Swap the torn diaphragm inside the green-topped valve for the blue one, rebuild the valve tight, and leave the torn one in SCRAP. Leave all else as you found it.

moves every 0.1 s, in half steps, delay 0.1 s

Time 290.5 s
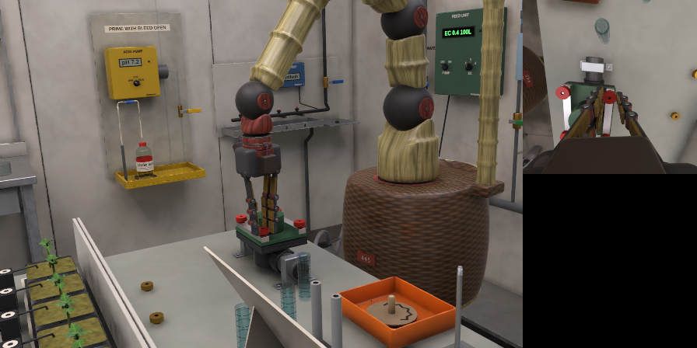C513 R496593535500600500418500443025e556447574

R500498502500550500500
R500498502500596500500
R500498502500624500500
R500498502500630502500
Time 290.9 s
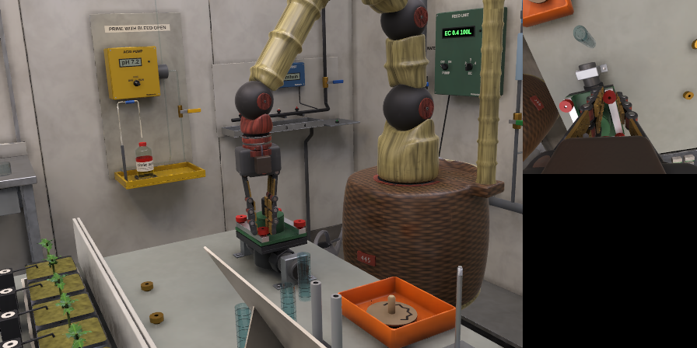C513 R496593535500600500401500483025e556447574

R500498502500630502500
R500498502500628502500
R500498502500630500500
R502498502500630502500
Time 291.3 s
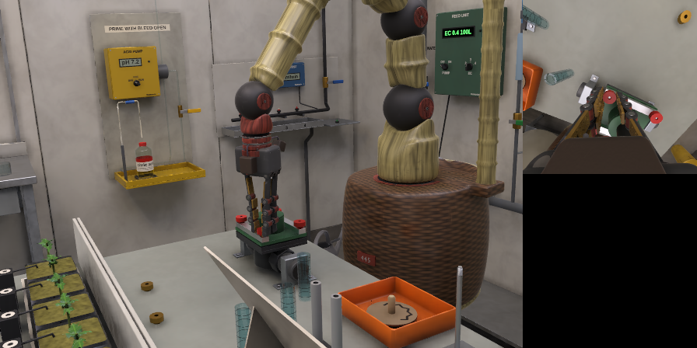C513 R496593535500600500425500566025e556447575

R502498502500630502500
R502498502500630502500
R502498502500630500500
R502498502500628500500
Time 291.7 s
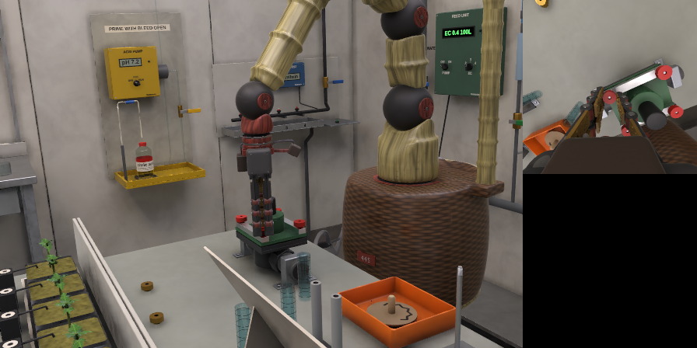C513 R496593536500600500506500600025e556447575

R502498500502628500500
R502498500502630500500
R502498500502630500500
R500498500500630502500
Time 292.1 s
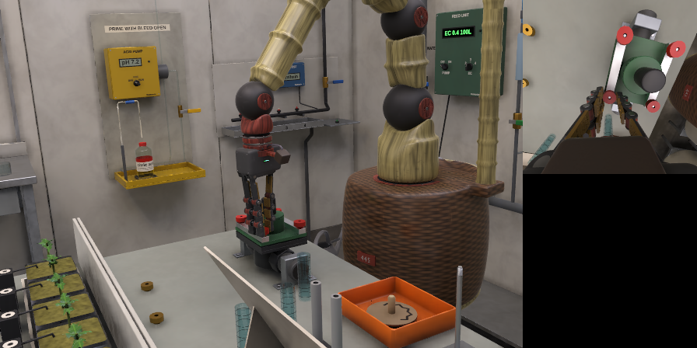C513 R496593535500600500581500558025e556447575

R500498500500630502500
R500498500500630502500
R500498500500630500500
R500498500500620502510
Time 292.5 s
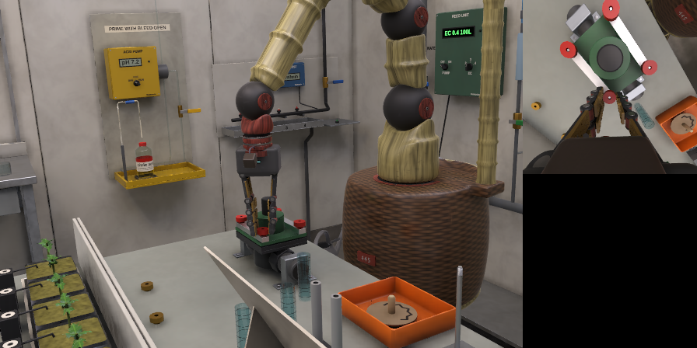C513 R496593535500600500596500472025e556447574

R500498500500580502509
hold
R500498502500506500500
hold
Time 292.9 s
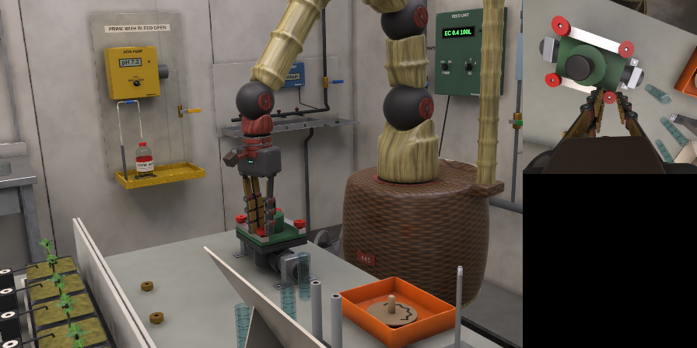C513 R496593535500600500573500432025e556447574

hold
hold
hold
hold
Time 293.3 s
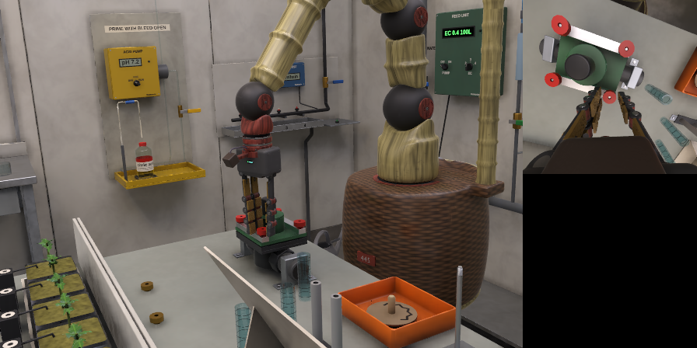C513 R496593535500600500573500432034e556448574

hold
R500496502500450500500
R500496502498400500500
R500496502498372498500
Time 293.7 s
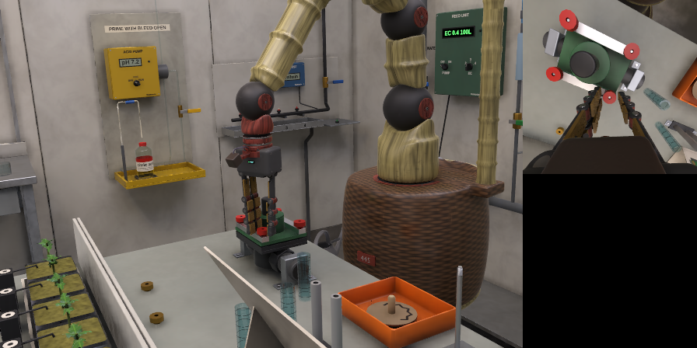C513 R496593535500600500586500449034e556447574

R501498504500372498500
R501498504500372500500
R501498504498372500500
R500496502498370498500
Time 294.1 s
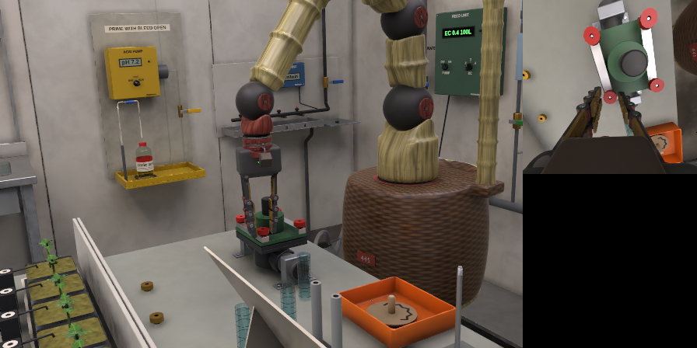C513 R496593535500600500594500535034e556447574

R500496502500370498500
R500496502500370500500
R501498504498372500500
R500496502498372500500
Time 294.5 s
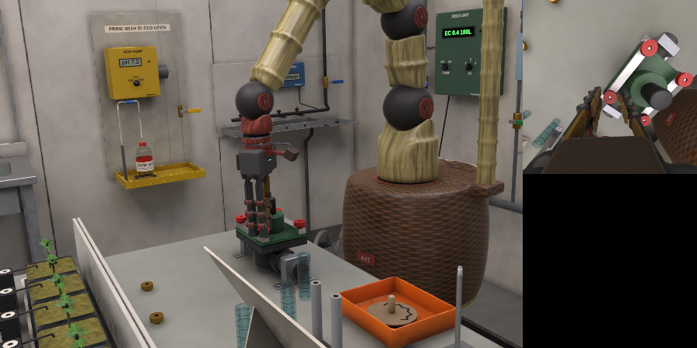C513 R496593535500600500531500595034e556447575

R500496502500372500500
R498496502500370500500
R498498502500370498500
R500498502500370498500
